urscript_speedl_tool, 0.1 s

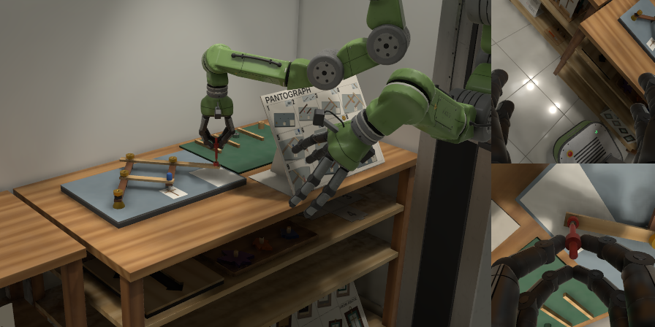R -70 690 1860, -2 100 10, -100 -1 -10, 11, tips 19 -13 146, 18 14 146, -18 5 146, -18 -6 146. L 119 498 1157, -62 73 29, 8 -31 95, 126, tips 18 74 147, 18 -74 147, -18 -74 147, -18 74 147. Base. Camera 809, 1 38 93, 100 -2 0

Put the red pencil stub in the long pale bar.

speedl(in_tool([0.009, -0.002, 0.049, 0.00, 0.00, 0.00]), a=5) # right
rq_move(255) # right
set_thumb([0.000, 0.000, 0.000]) # right
set_index([0.000, 0.000, 0.000]) # right
set_middle([0.000, 0.000, 0.000]) # right
set_ring([0.000, 0.000, 0.000]) # right
speedl(in_tool([0.000, 0.000, 0.000, 0.00, 0.00, 0.00]), a=5) # left
rq_move(0) # left
set_thumb([0.000, 0.000, 0.000]) # left
set_index([0.000, 0.000, 0.000]) # left
set_middle([0.000, 0.000, 0.000]) # left
set_ring([0.000, 0.000, 0.000]) # left
set_base([0.000, 0.000, 0.00])
